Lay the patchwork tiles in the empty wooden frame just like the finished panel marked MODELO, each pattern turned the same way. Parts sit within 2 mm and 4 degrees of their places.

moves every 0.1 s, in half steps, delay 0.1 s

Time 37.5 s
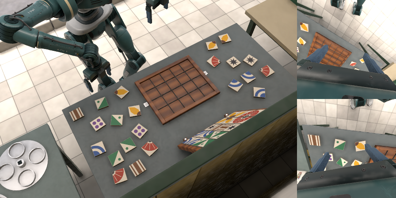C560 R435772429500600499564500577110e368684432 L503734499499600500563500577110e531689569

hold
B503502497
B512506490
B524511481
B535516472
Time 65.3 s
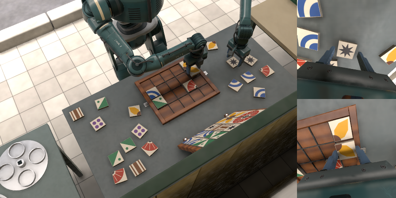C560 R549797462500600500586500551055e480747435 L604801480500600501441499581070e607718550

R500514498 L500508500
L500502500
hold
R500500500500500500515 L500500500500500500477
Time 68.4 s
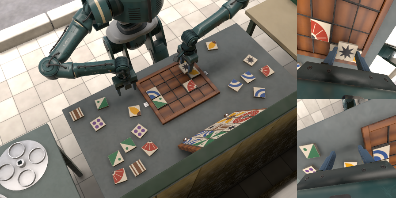C560 R461794429500600500591500541070e387733426 L537792466500600500447500585055e597719507

R396508460500504500500 L421504483e451510436
R405516465 L427508484500502502500e450512444
R425522471500504502500 L441512487498502502500
R444524479 L457514491
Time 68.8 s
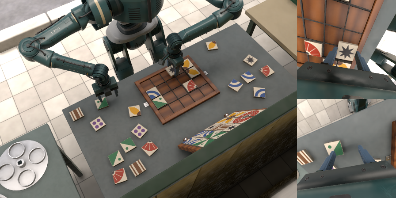C560 R439796421501600500592499539070e370719440 L520793462500600501447499585055e586721493

R471516489 L479510493500502500500
hold
R500500500 L500500500
hold
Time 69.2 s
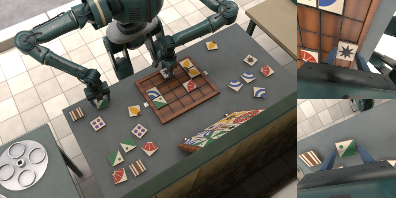C560 R431799418500600500593500538070e367716444 L514795461500600500449500586055e582723489

hold
R498510500500502500500 L502512502
R498518500 L502524502
R498516500 L502522500
R500508500 L500512500
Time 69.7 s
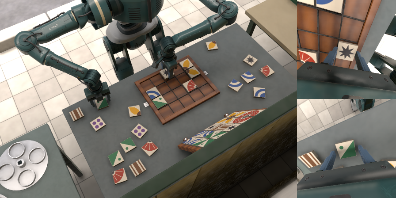C560 R431801418500600500593500537070e367716443 L514798461500600500449500586055e582724489

hold
hold
hold
R498500500500500500477 L500500500500500500515
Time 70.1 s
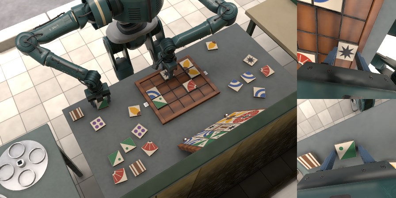C560 R431802418500600500593500537070e368717443 L514799461500600500449500586055e582725489

hold
hold
hold
hold
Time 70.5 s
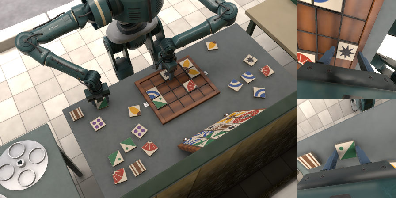C560 R431802418500600500593500537055e367717443 L514799461500600500449500586070e582725489

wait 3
R504478500 L502480502500502500500
R510456499500498500500 L509464507500504500500
R535450494500496500500 L528470521500508500500
R564462489500496500500 L550490538500512500500
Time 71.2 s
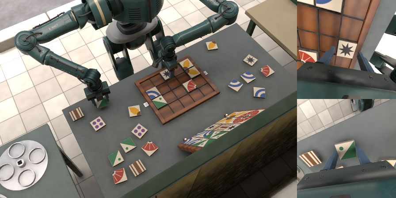C560 R432798418500600500593500537055e367716444 L515795462500600500450500587070e583723490

R586480484500496500500 L569500550500512500500
R601492483500494500500 L580500560500512500500
R607498484500494500500 L583500564500512500500
R607500482500496500500e592552434 L583500566502512500500
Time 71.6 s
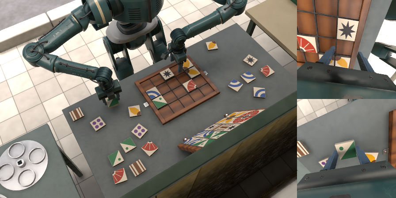C560 R446793416500600500592500540055e377726433 L526794470500600500456500590070e595720504

R607500482500496500500e597538441 L583500564502512498500e548480606
R609498480498494500500e601536449 L585500566500514498500e539480617
R609498482498494498500e603532460 L585500566500514500500
R607500482500496498500 L583500566502512500500
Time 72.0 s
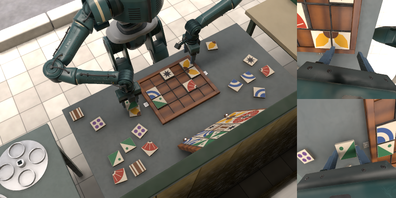C560 R472793411500600500590500544055e398736420 L546794486500600500466500594070e605717528

R605500482500496500500 L583500564502512498500
R607500482498494500500 L583502564500512498500
R603502484498494500500 L579510562500512500500
R596508485 L574516559502512500500
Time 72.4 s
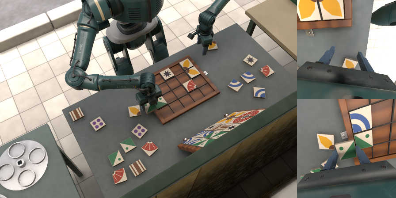C560 R495793407500600500588500547055e421740414 L564794499500600500475500597070e607715557

R578512487500496498500 L561522549502512498500
R555512490498496498500 L544524535500510498500
R529508493 L524516517
L507506505
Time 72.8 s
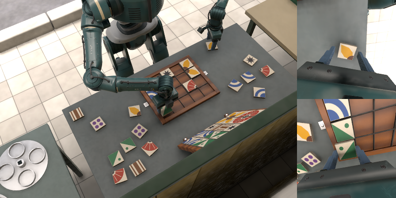C560 R510795405500600501587500549055e438742414 L576798509500600500483500598070e601717576

hold
hold
L500500500
hold
hold
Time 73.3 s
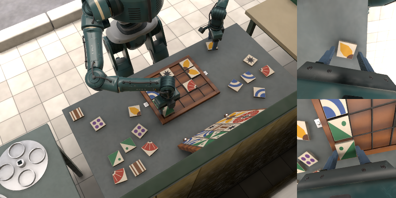C560 R513795404500600500587500550055e438742414 L578799510500600500484500599070e601717577

R496504500 L502500500
R494508499 L502502500
R496516500 L502510498
R500520500 L500518500
R500518500 L500516500
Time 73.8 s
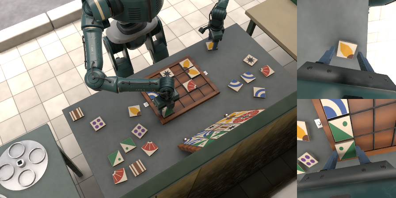C560 R512797404500600500587500550055e438743414 L578800510500600500484500599070e601717576

R500510502
hold
L500500500
R500500500500498500515 L500500500500500500477
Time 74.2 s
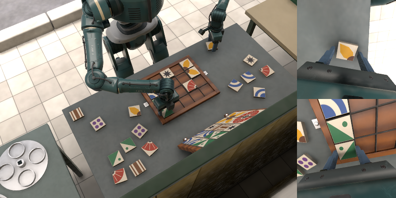C560 R512800404500600500587500550055e438744415 L578802510500600500484500599070e602717575

hold
hold
hold
hold
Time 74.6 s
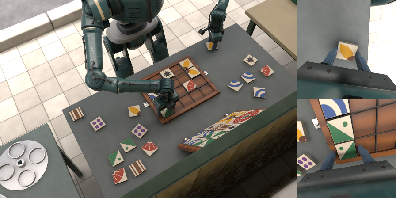C560 R512800404500600500586500551070e438744415 L578802510500600500484500599056e602717575

hold
R498480498 L498476498500498500500
R495464493500498500500 L493454495500496500500
R484470484500494500500 L472450481500492500500
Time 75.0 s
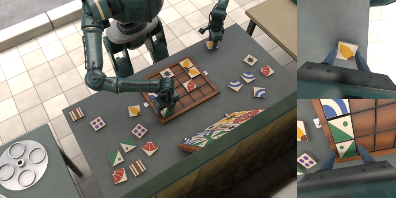C560 R512797404500600499586500551070e438743415 L578799510500600500483500598055e601717576

R473488475502492500500e477486493 L452462466500488500500
R464496464502492500500e469484492 L433478452500486500500e529486407
R459500457500492500500 L424492445500484500500
R455500455500492500500 L418498442500484500500
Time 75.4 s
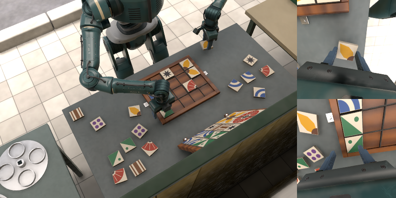C560 R505794398500600500583500555070e433740413 L567792502501600500474500597055e605715566

R455500457500490500500 L416500442500486502500
R455500457500490500500 L416500442500486502500
R457500457500492500500 L420500442500486502500
R457498457500492500500 L420498442498486502500e474506380
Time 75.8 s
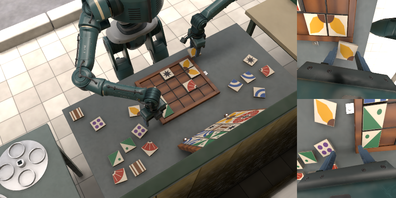C560 R496794389500600500579500561070e426739413 L550792490500600501464499593055e607715537

R457498457500492500500 L418498444498484502500e465506385
R459500457500492500500 L420498444498484500500
R460500461500492500500 L427500449500486500500
R467500468500492500500 L442500459500488500500
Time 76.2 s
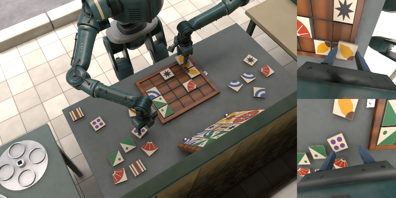C560 R487794380500600501575499566070e420737413 L532792478500600500454500589055e599717512

R478500477498494500500 L459498471498490502500
R489498489 L480498486
L494500495500498500500
hold
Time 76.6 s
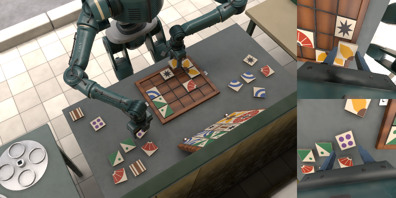C560 R483794376501600500573500568070e418736413 L525792473500600500449500586055e593719501

L500500500
hold
B509499500
B525499500
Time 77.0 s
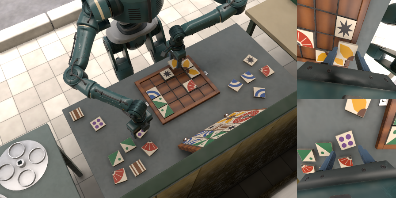C560 R482794375501600500573500568070e418736413 L525792473500600500448500586055e593719501

B539499500
B545499500
B539499500
B523500500
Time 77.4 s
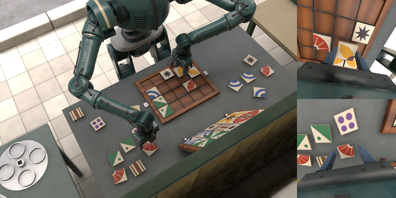C560 R491794361500600500573500568070e424736401 L533792458500600500448500586055e600719489

hold
hold
hold
hold
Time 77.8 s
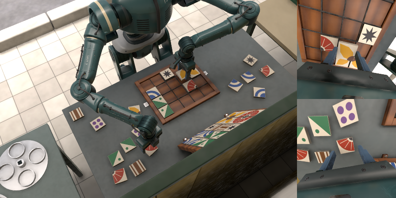C560 R492794359501600500573500568070e428736396 L535792456500600500448500586055e603719484

hold
hold
hold
R500512500 L500506500
R498522500 L502512498
